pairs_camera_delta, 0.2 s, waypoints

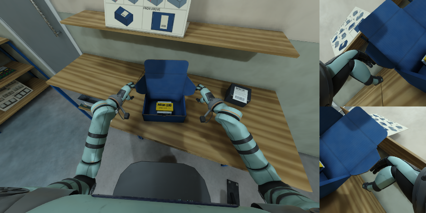R 197 -64 569, -18 -8 98, -23 -97 -12, 39, tips 13 13 105, 17 65 106, 3 66 106. L -142 -77 582, 26 -6 96, -28 95 14, 40, tips 12 -13 104, 17 -65 106, 3 -65 105. Base. Head 3 49. Camera 1363, -1 -56 -83

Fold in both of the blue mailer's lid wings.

R: position x=-19 y=+9 z=-6 rotation rx=-0.1 ry=+0.2 rz=-0.3 grip=+1 thumb thumb_x=+0 thumb_y=+0 thumb_z=+0 index index_x=+1 index_y=+2 index_z=-1 middle middle_x=+0 middle_y=+0 middle_z=+0 | L: position x=+19 y=+11 z=-8 rotation rx=+0.0 ry=-0.2 rz=+0.4 grip=+1 thumb thumb_x=+0 thumb_y=+0 thumb_z=+0 index index_x=+1 index_y=-1 index_z=+0 middle middle_x=+0 middle_y=+0 middle_z=+0 | base forward=+0 left=+0 turn_left=+0.0
